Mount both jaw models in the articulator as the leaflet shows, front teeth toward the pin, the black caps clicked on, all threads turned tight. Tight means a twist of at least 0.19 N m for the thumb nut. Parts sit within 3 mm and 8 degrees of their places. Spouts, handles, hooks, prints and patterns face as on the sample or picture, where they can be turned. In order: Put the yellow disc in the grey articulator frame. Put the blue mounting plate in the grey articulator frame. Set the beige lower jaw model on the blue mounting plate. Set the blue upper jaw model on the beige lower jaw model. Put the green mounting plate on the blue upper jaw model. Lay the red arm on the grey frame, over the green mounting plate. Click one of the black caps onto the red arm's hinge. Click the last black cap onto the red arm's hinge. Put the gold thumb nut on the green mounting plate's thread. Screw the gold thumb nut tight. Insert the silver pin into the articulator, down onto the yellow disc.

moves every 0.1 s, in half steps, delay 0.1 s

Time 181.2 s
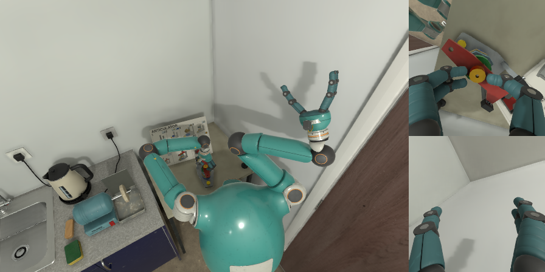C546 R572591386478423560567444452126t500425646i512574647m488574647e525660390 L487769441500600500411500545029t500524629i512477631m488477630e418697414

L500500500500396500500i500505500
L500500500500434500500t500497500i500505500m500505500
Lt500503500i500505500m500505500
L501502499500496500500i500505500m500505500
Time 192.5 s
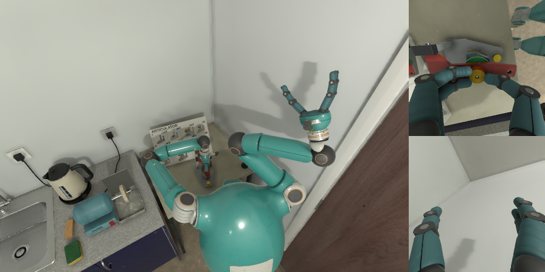C546 R572591386478423560567444452126t500425646i512574647m488574647e525660390 L487770441500600500492500400018t500520629i512484631m488484631e416714415

L499508499499592501500
L500508500499592501500
L500510500497592500500i500514492m500514491
L499510499500588500500
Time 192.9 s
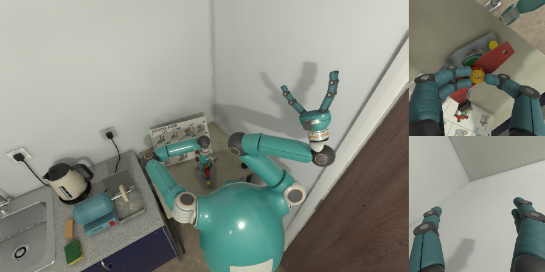C546 R572591386478423560567444452126t500425646i512574647m488574647e525660390 L487770441500600500437500422018t500520629i512484631m488484631e416715415

L499510499500558500500
L500508500500524500500
hold
hold
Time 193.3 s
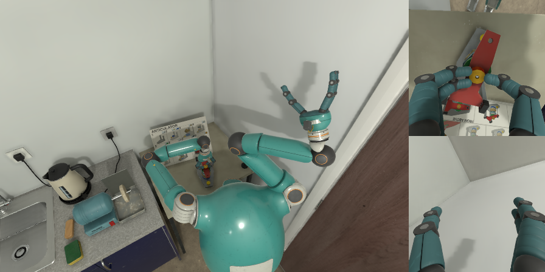C546 R572591386478423560567444452126t500425646i512574647m488574647e525660390 L487770441500600500410500456019t500520629i512484631m488484631e416715415

L500506500t500487494i500512494m500512493
L500502500499492501500t500495498i500505498m500505498
L500500500499452501500t500501500i500499500m500499500
L500500500500410500500t500502500i500498500m500498500
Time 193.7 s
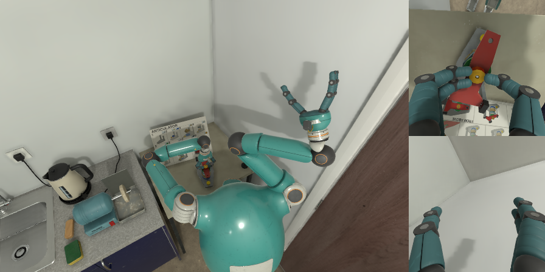C546 R572591386478423560567444452126t500425646i512574647m488574647e525660390 L487770441500600500413500451019t500520630i512484631m488484631e417715415

L501500499501390499500t500504500i500496500m500496500
L501500499501386499500t500505500i500495500m500495500
L500500500500386500500t500503500i500494500m500492500e500492500
L499502501500386500500m500495500
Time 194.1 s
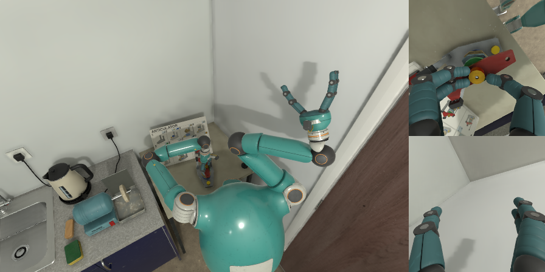C546 R572591386478423560567444452126t500425646i512574647m488574647e525660390 L487770440500600500484500401028t500525629i512480631m488479631e417715415

L500500500500386500500m500497499
L500500500500386500500
L500500500500386500500
L500502500500386500500e500492500
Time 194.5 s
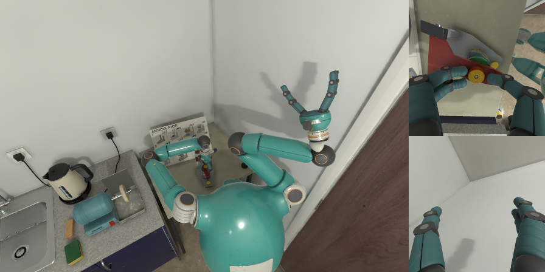C546 R572591386478423560567444452126t500425646i512574647m488574647e525660390 L487770440500600500555500416031t500525629i512477631m488476631e417714415

L500502500500386500500
L500500500500386500500
L500500500500386500500
L500500500500386500500
